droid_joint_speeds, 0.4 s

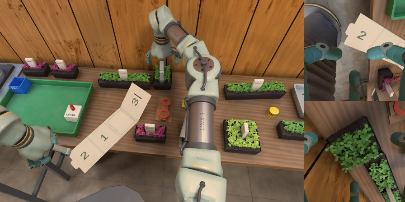R joints 95 38 -97 43 -120 110 56, 629 -431 96, 0 0 -100, -5 100 0, 124, tips 0 -70 147, 60 35 147, -61 35 146. L joints 89 26 -74 122 -127 117 51, 404 44 143, 7 -15 -99, 99 -9 9, 42, tips 0 29 132, 25 -14 133, -25 -15 133. Torso joints 302. Base. Camera 43 -161 759, 55 -19 -82, -40 -91 -5

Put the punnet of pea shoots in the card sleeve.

[-0.05, 0.01, 0.02, 0.02, 0.01, -0.05, 0.04, 0.12, 0.000, 0.000, 0.000, 0.000, 0.000, 0.000, 0.000, 0.000, 0.000, 0.00, 0.00, 0.00, 0.00, 0.00, 0.00, 0.00, 0.70, 0.000, 0.000, 0.000, 0.000, 0.000, 0.000, 0.000, 0.000, 0.000, 0.000, 0.000, 0.000, 0.000]
